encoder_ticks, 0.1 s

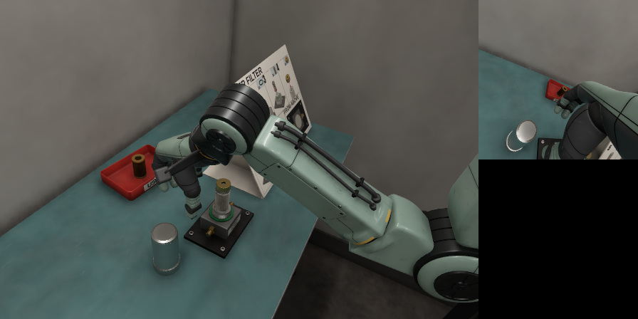R joints 1 -5 124 -22 -89 32, 507 -71 185, -1 0 -100, 77 -63 0, 66, tips 19 14 149, 31 98 150, 8 99 150, -13 48 79. Torso joints 825. Camera 326 337 636, 14 -77 -63, -96 -25 9
2063,1995,3459,1799,1035,2416,66,19,14,149,31,98,150,8,99,150,-13,48,79,825

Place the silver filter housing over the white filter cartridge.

2056,1992,3436,1846,1085,2359,66,19,13,149,31,98,150,8,99,150,-13,48,79,825
